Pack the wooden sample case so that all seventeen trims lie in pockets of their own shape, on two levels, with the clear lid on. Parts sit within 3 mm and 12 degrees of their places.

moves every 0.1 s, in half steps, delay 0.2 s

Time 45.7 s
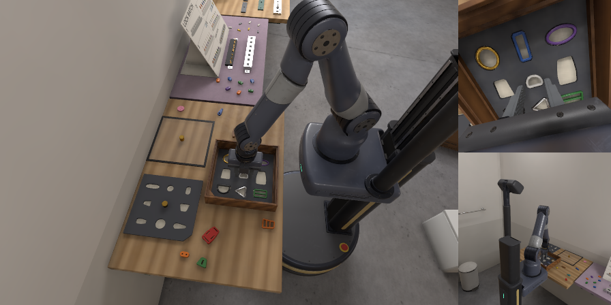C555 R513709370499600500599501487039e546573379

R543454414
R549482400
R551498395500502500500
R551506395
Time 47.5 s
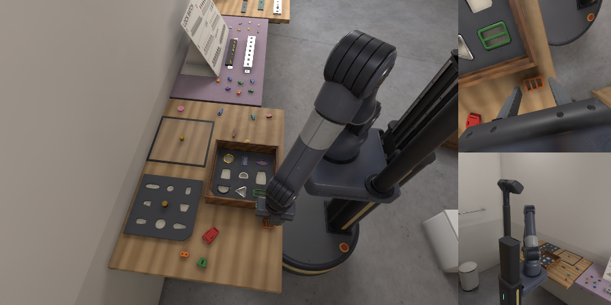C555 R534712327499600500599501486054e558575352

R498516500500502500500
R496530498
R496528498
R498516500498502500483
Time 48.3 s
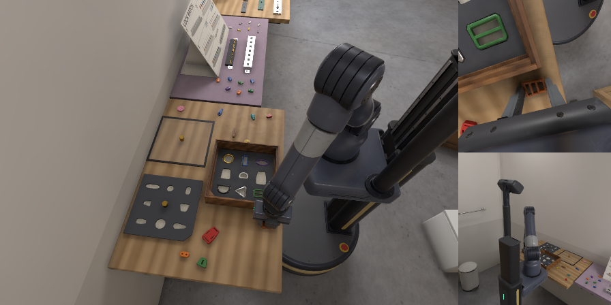C555 R533717327499600499599500485042e554579348

R500478502500498500500
R496454506500494500500
R484424524500478500500
R470412544500460500500
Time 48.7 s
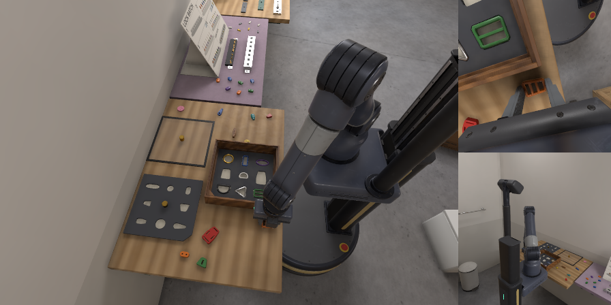C555 R533712327499600499599501487041e557576352

R457434560500446500500
R451466568500438500500
R447488571502434500500
R447496571502432500500
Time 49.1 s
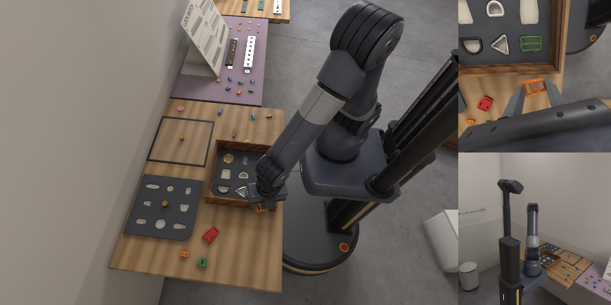C555 R524699339500600499597501525041e560568366

R447500571500432500500
R447500571500432500500
R449500571502432502500
R449500569502432502500
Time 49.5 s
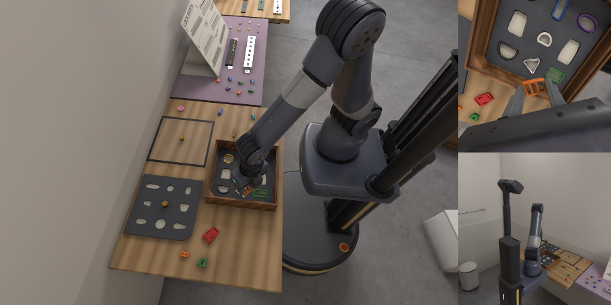C555 R512698354500600499573501569041e555569373

R449500569500434500500
R449504569500436500500
R459530556500446502500
R474560538502462502500
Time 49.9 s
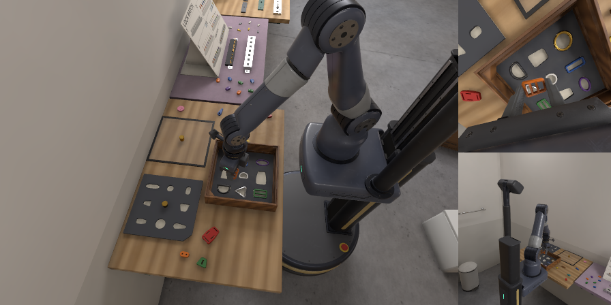C555 R501699369500600499531501595041e548571381

R486568520502478500500
R496560508
R502540502
R502518500
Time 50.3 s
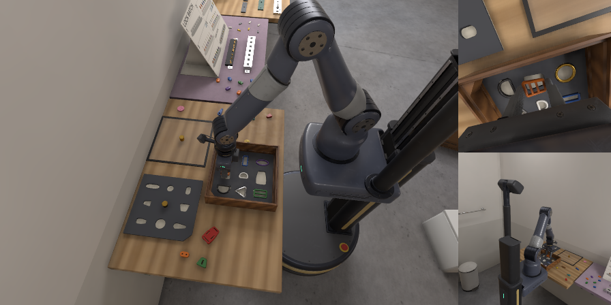C555 R497712375500600500512500599041e537579382

hold
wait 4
R504498500
hold
hold
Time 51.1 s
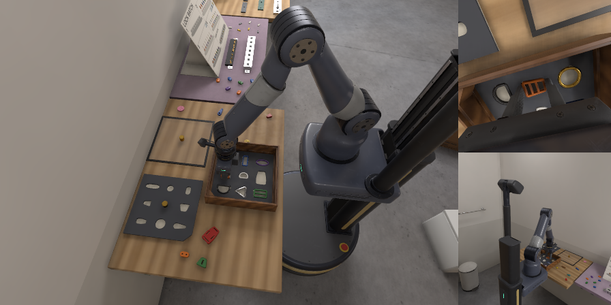C555 R497715375500600500513500599041e536581381

hold
R502498502500500500510
R502498502500500500506
hold
hold
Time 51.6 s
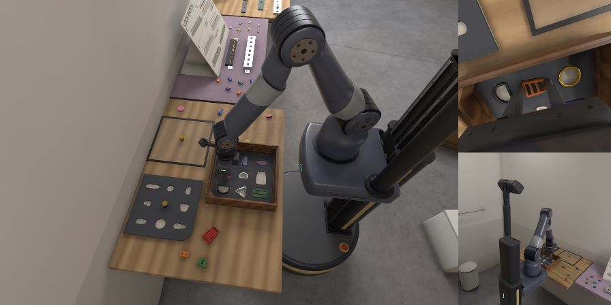C555 R497714375500600500513500599046e536581381

R500498500
R500494500
R500482500
R502464498
R498448482500490502500
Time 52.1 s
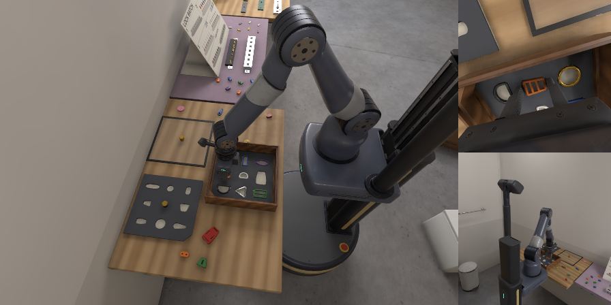C555 R497713374500600500513500599047e537580381

R490436452500476500500
R485448424500466500500
R481474406500458500500
R479494400498454500500
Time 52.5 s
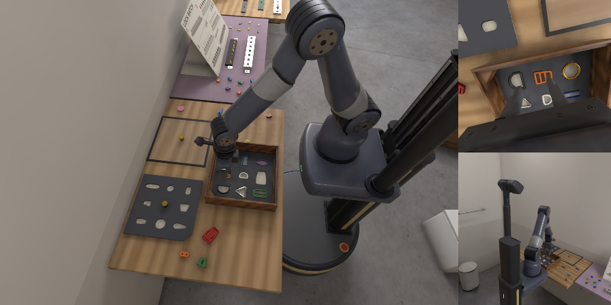C555 R495701364499600500497500600047e544574378

R477500394498450500500
R477500394500450500500
R479500394500452500500
R479510398498454500500
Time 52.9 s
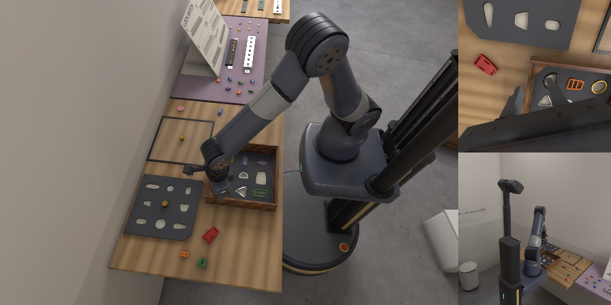C555 R490700341499600500461500592047e542579366

R479528400498454500500
R483544416498460500500
R489550444498474500500
R494540474498486500500
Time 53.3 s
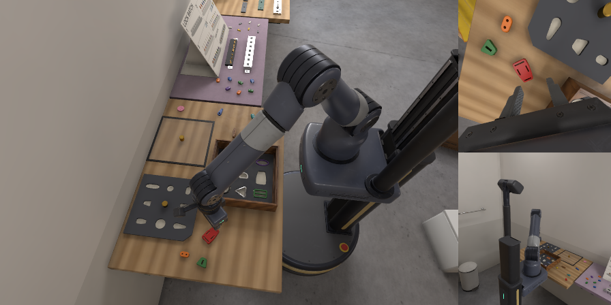C555 R486706320500600500433500575047e538589354

R500518492
hold
R502498502500500502500
hold
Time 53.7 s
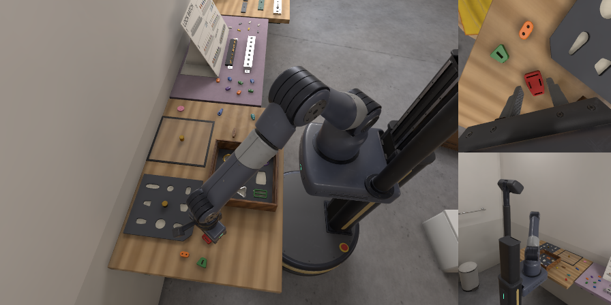C555 R485711316500600499429501570047e535594351

hold
R500512502
R500524502
R500524502
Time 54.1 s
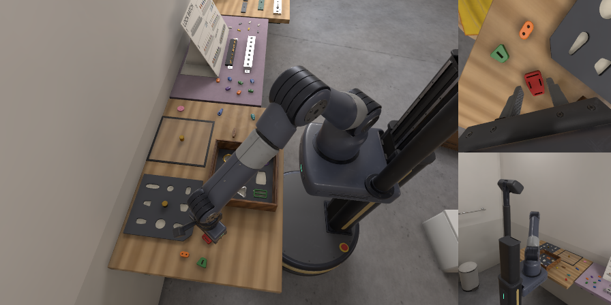C555 R485713316499600499429500570047e535594350

R500514500500500500484
R502508500
hold
hold
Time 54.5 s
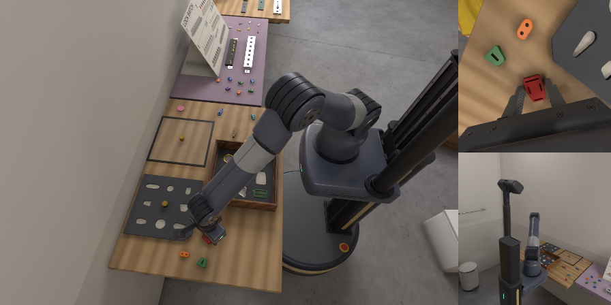C555 R485717316500600500429500570036e534597349

R502496502
R504476504498500500494
R508452510498498500500
R526426532500490500500
R547416556500480500500
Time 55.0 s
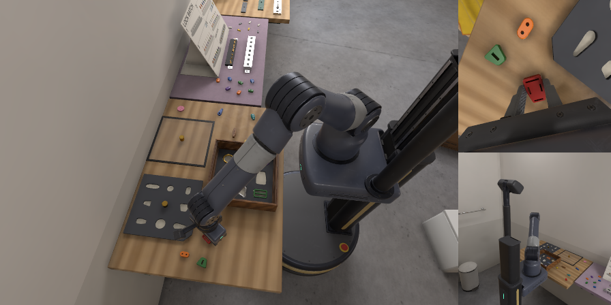C555 R485714317500600499429500570035e535593351

R567440577500472500500
R577472589502468500500
R579494591502468500500
R581498593500468500500
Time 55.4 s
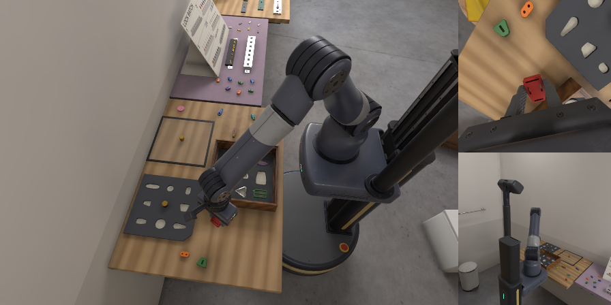C555 R496700330499600499418500557035e547578362

R579498593500468498500
R579498593502468498500
R579500593502468500500
R577504587500470500500
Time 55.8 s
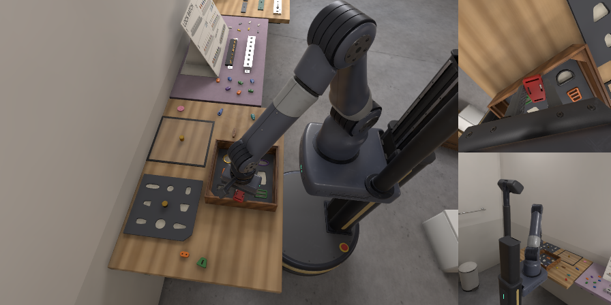C555 R513700350499600499407500536035e556569372

R563526573500474500500
R545550552502480500500
R524562528
R510560510
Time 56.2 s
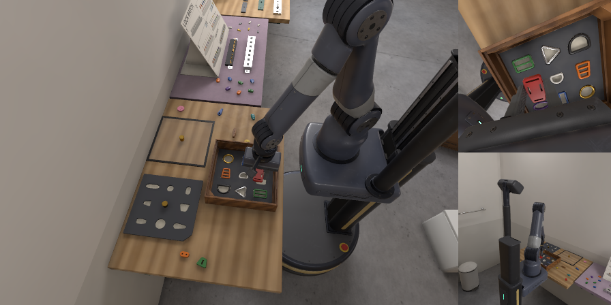C555 R528704367499600499401499515035e556567378

R502540502500500500500
R500518500
hold
hold
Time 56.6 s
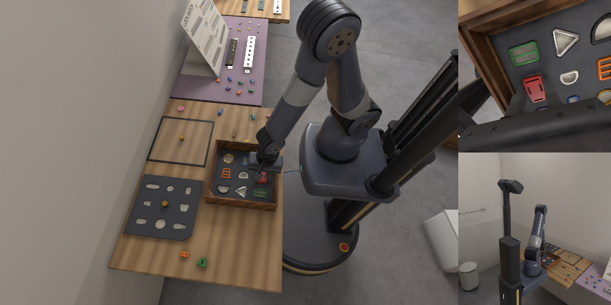C555 R530714369499600500401499513035e547573375

R500500502
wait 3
R502498502500500500510
R502498502500500500506
hold
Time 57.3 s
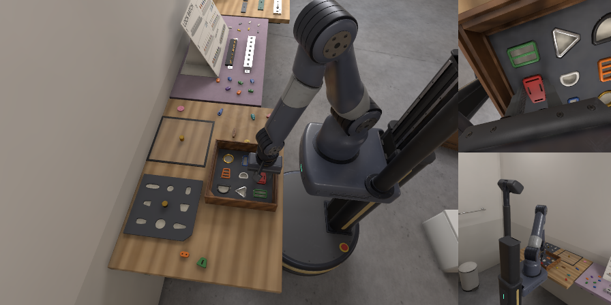C555 R530715369499600500401499513035e547573375

R500498500
R500496500
R500494500
R500484502
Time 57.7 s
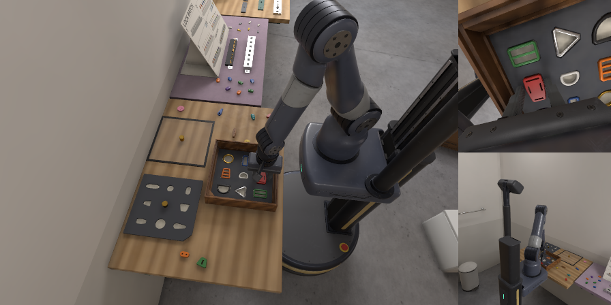C555 R530714369499600500401499513041e547573375

R498464500
R492450498500500500493
R482444496
R480454496
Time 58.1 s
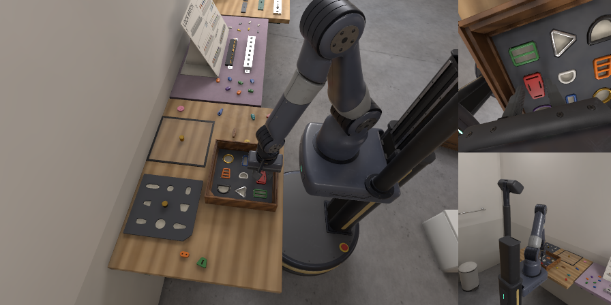C555 R529709369499600500401499513040e554568377

hold
R498496500
hold
hold
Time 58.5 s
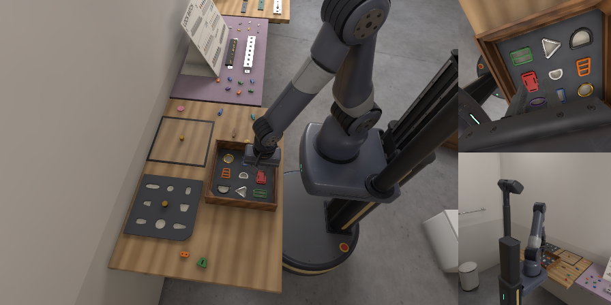C555 R526702368499600500401499513034e559566379

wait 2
R486500498
R466500492
R432498479500502500500
R402498469500504500500
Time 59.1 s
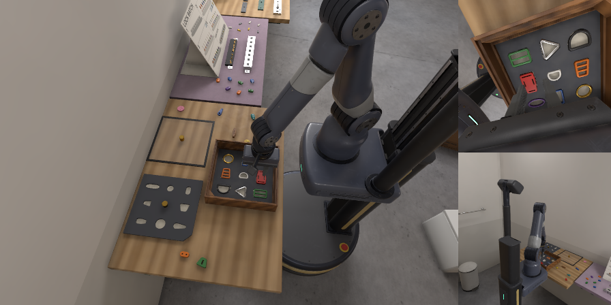C555 R522702367499600500401499513034e557567378

R386500465500504500500
R382500467500504500500
R382498465
R380498465498504502500
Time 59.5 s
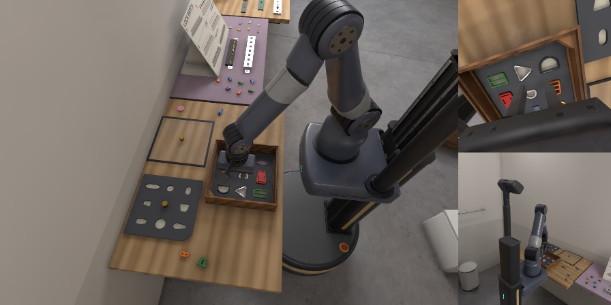C555 R499702360500600500401500516034e546574375

R380500465498504502500
R382500465500504502500
R384498465500504502500
R382498465500504502500
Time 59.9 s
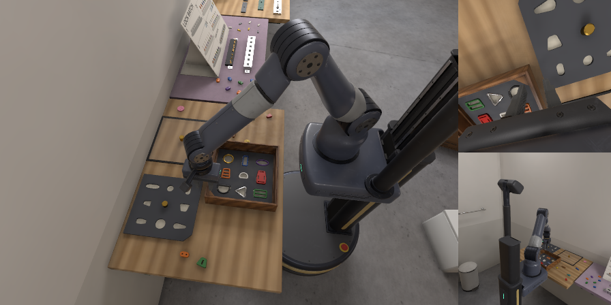C555 R473702352500600500402500518034e533586371

R388502467500504502500
R400510471
R432524481498502502500
R468534492
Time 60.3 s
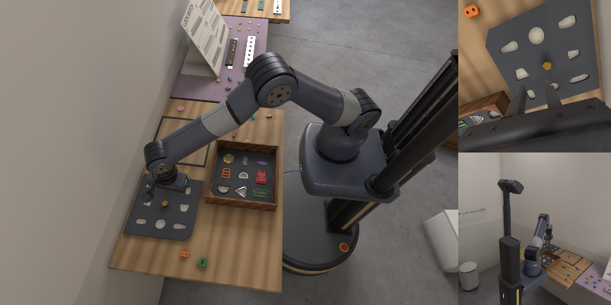C555 R449703344500600500402500521034e520604367

R492522498
hold
hold
hold
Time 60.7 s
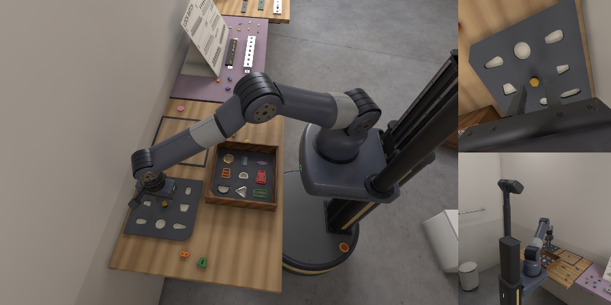C555 R445708343500600499402500521034e517610366

hold
R500496502
hold
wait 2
R502516502
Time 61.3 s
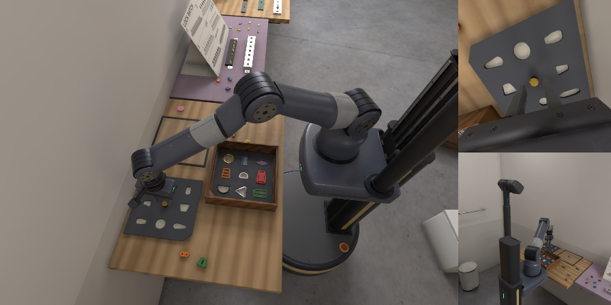C555 R445707343499600499402499521034e517610366

R502534500
R502534500
R502522502500500500478
R502508502
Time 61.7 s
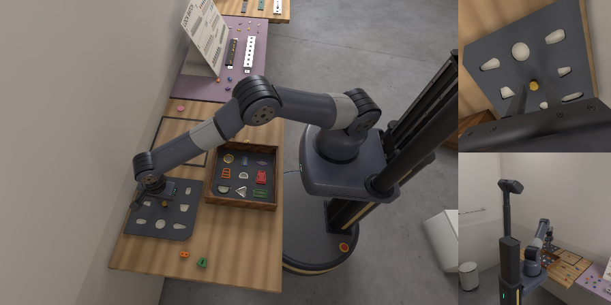C555 R445713343499600499402500521034e516613366

hold
hold
R502496502
R502476502
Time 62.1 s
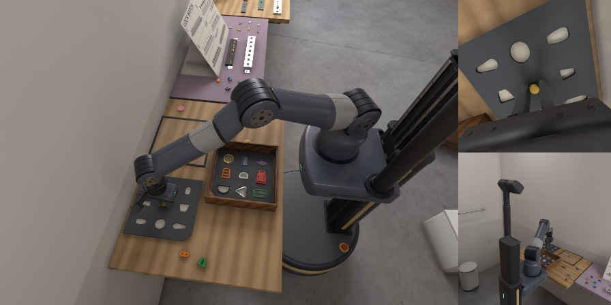C555 R445714343499600499402500521019e516614366

R502450502500500500490
R502422502500502500500
R510408504500506500500
R536428516500522500500
